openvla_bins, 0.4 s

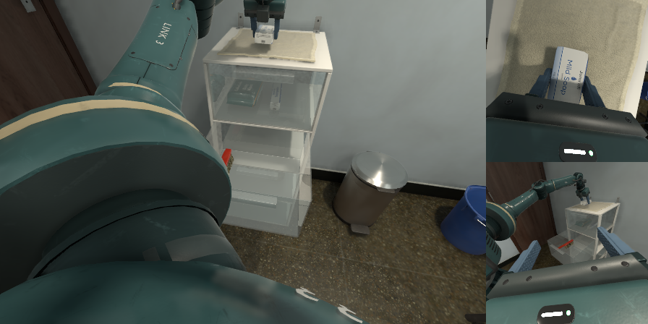R 344 21 150, -58 -52 63, 81 -50 33, 110. L 71 -406 693, 11 28 95, 97 16 -16, 56. Camera 679, 0 -71 -70

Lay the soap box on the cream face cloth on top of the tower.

128 128 128 128 128 128 255 128 132 132 128 127 127 126
